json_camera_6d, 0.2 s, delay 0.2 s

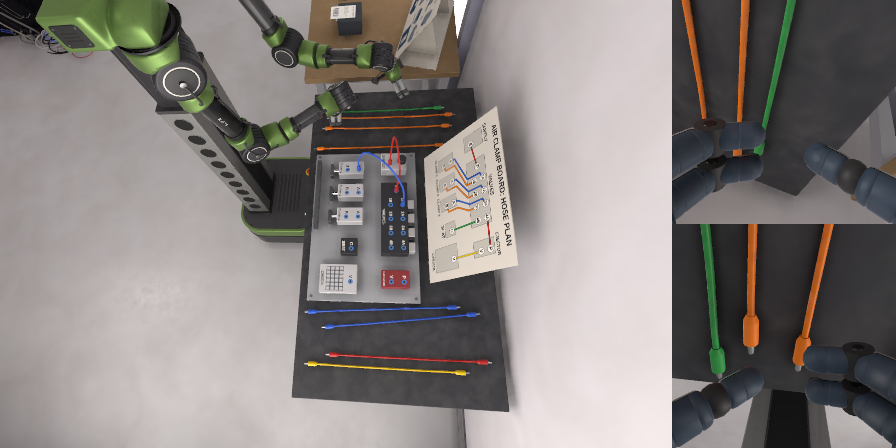R -13 -432 1366, -11 30 95, 16 95 -28, 24, tips 0 -22 129, 12 20 130, -12 20 130. L 271 -527 1347, 54 44 71, -6 -82 56, 24, tips 0 22 129, 12 -20 130, -12 -20 130. Base. Camera 2014, -11 -33 -94
{"right": {"position": [-0.013, -0.432, 1.366], "rotation": [0.982, -0.119, 0.146, 0.156, 0.948, -0.278], "gripper": 0.024, "thumb": [0.000, -0.022, 0.129], "index": [0.012, 0.020, 0.130], "middle": [-0.012, 0.020, 0.130]}, "left": {"position": [0.271, -0.527, 1.347], "rotation": [-0.838, 0.350, 0.419, -0.063, -0.825, 0.562], "gripper": 0.024, "thumb": [0.000, 0.022, 0.129], "index": [0.012, -0.020, 0.130], "middle": [-0.012, -0.020, 0.130]}, "base": [0.000, 0.000, 0.000]}

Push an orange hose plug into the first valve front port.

{"right": {"position": [-0.023, -0.404, 1.376], "rotation": [0.973, 0.046, 0.225, 0.045, 0.923, -0.383], "gripper": 0.025, "thumb": [0.000, -0.022, 0.129], "index": [0.012, 0.020, 0.130], "middle": [-0.012, 0.020, 0.131]}, "left": {"position": [0.292, -0.493, 1.369], "rotation": [-0.885, 0.039, 0.464, 0.156, -0.914, 0.374], "gripper": 0.025, "thumb": [0.000, 0.022, 0.130], "index": [0.012, -0.020, 0.130], "middle": [-0.012, -0.020, 0.130]}, "base": [0.000, 0.000, 0.000]}
